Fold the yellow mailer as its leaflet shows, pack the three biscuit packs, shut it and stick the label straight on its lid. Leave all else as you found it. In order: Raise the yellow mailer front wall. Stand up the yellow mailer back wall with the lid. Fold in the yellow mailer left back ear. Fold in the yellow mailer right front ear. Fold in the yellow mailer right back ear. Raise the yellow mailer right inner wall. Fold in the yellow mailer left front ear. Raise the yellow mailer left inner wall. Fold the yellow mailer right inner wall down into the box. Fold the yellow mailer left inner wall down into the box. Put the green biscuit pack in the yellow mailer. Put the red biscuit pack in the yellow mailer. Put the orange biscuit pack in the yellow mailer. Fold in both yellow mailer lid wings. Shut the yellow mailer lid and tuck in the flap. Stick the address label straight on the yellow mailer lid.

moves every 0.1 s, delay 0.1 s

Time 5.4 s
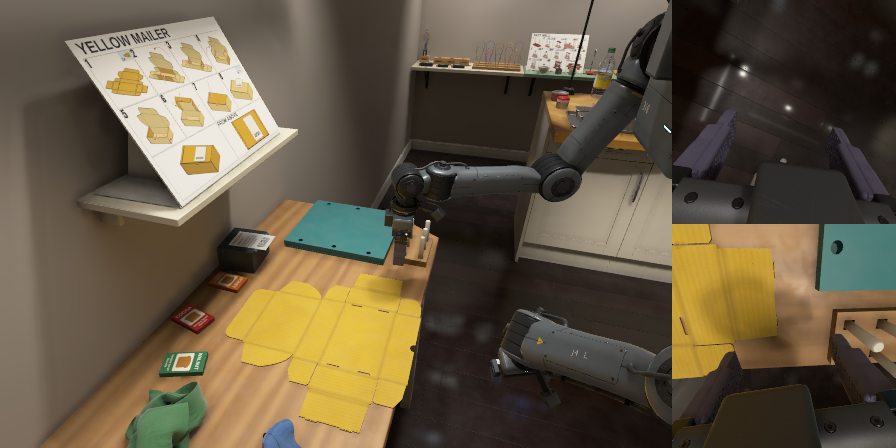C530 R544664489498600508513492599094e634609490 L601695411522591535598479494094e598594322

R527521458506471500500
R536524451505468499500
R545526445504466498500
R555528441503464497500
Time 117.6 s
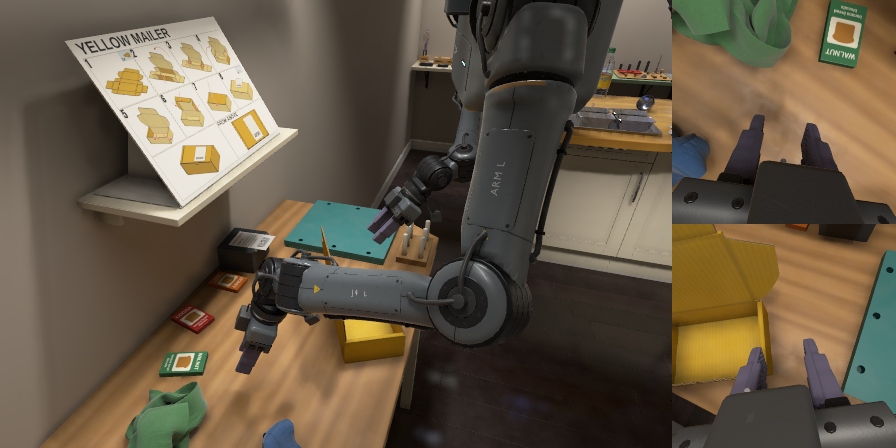C530 R524646483434575489480498598040e600576558 L454664398460591499495499600040e541582345

hold
hold
hold
B504495501
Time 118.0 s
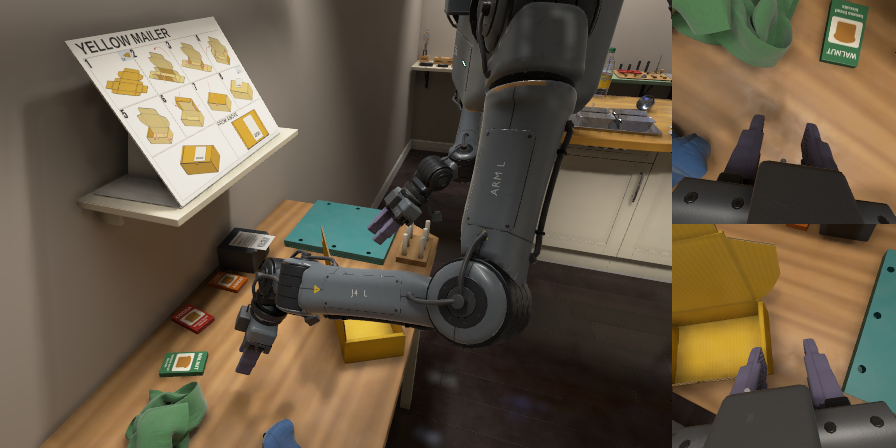C530 R524646483434575489480498598040e600576558 L455665397459591499495499600040e541581345

B513485504
B524474508
B532466511
L499500502500499500500 B535462512
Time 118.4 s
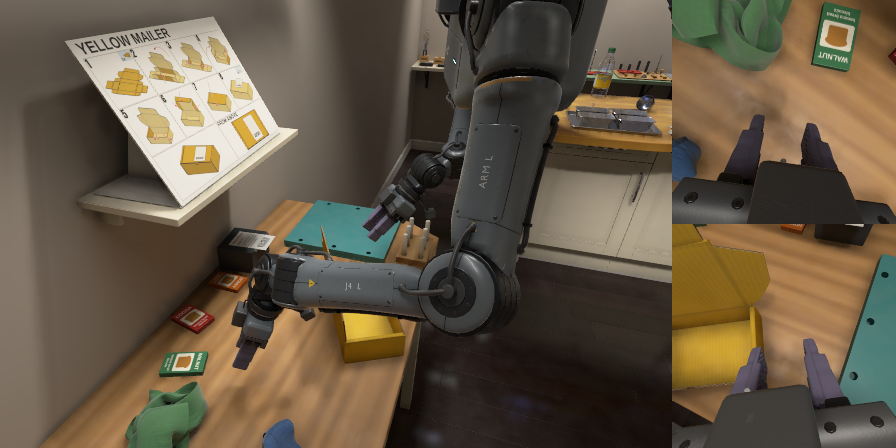C530 R518646491435575488479498598040e590576570 L450665404459591498493499600040e536581355

B535462511
B531466510
B523474507
B513486504
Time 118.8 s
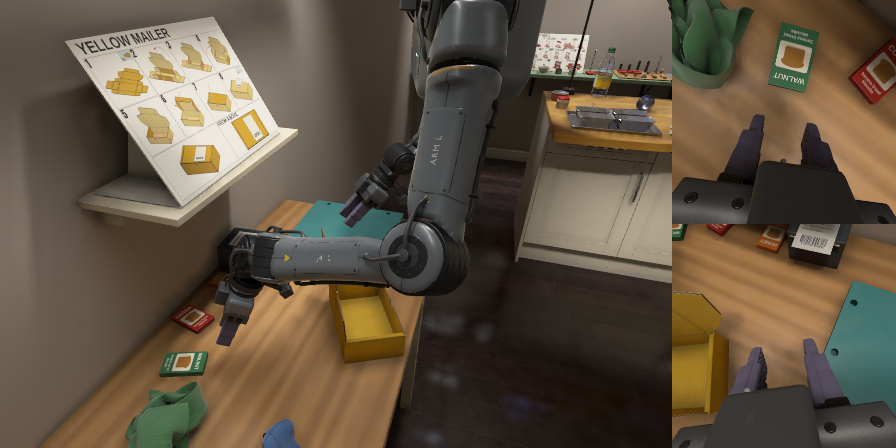C530 R505646506435575486476497597040e577576584 L439665417459591497489499599040e529582368

hold
L501500497
hold
hold
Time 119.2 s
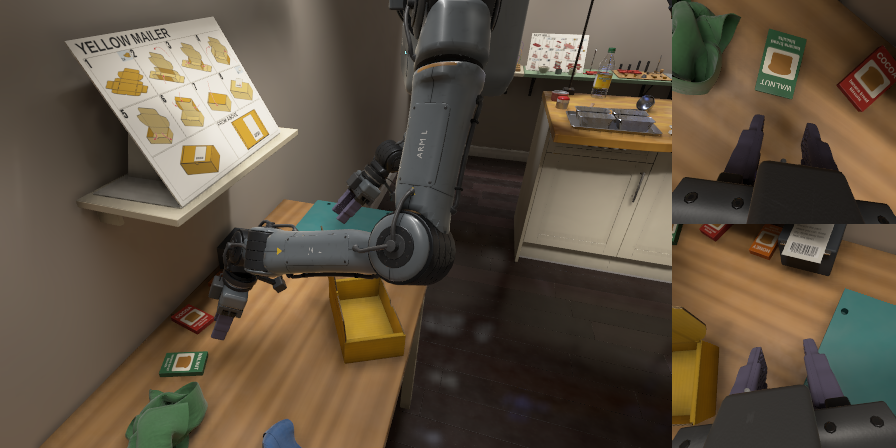C530 R502646508435575485475498597040e573576588 L437665419460591496489499599040e526582372

hold
hold
L483505494496499497527
L466511489493500495536
